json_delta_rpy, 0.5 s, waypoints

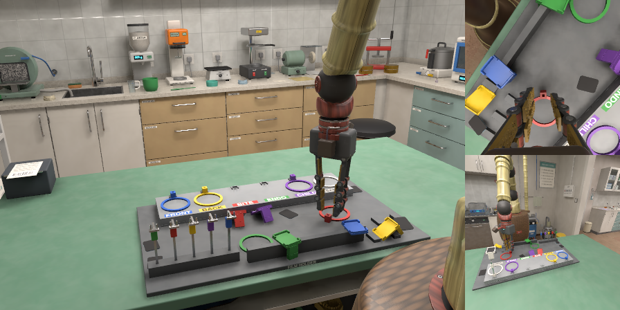R 533 -178 57, -2 1 -100, 88 48 -1, 30. Base. Camera -114 394 483, 84 -42 -34, -46 -89 -3

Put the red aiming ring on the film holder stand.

{"arm": {"position": {"x": 1.0, "y": 1.9, "z": -0.6}, "rotation": {"roll": -0.1, "pitch": -0.4, "yaw": -0.2}}, "base": {"forward": 0.3, "left": 0.6, "turn_left": 0.0}}
